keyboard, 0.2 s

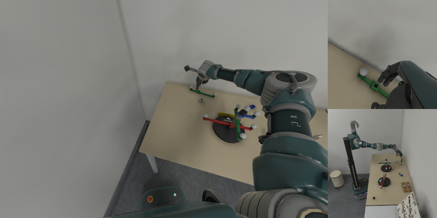R 239 527 614, -1 100 0, 38 1 93, 42, tips 15 18 124, 24 75 125, 6 76 126, -10 40 66, -21 39 60. Base. Head -8 52. Camera 630, 0 79 61, 100 0 0

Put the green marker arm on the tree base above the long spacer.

> d20 f4 w16 e3
